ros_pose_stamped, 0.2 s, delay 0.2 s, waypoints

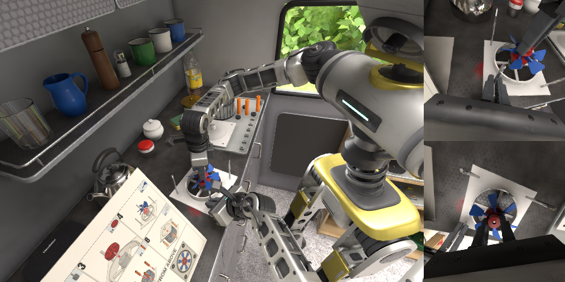R 422 -170 938, 1 0 -100, -10 -99 0, 24. L 415 -75 898, 48 -60 -64, -78 -63 0, 5. Base. Camera 441 306 1491, -10 -74 -66, -98 20 -8
right_pose: {position: {x: 0.4223, y: -0.1704, z: 0.9381}, orientation: {x: 0.999, y: -0.051, z: 0.004, w: 0.000}}
right_gripper: {position: 0.0242}
left_pose: {position: {x: 0.4146, y: -0.0749, z: 0.8981}, orientation: {x: 0.818, y: -0.390, z: 0.382, w: 0.182}}
left_gripper: {position: 0.0055}
base: {forward: 0.0000, left: 0.0000, turn_left: 0.000}

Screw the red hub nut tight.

right_pose: {position: {x: 0.4232, y: -0.1716, z: 0.9205}, orientation: {x: 0.866, y: -0.500, z: 0.000, w: 0.002}}
right_gripper: {position: 0.0001}
left_pose: {position: {x: 0.4141, y: -0.0753, z: 0.8983}, orientation: {x: 0.819, y: -0.391, z: 0.379, w: 0.183}}
left_gripper: {position: 0.0002}
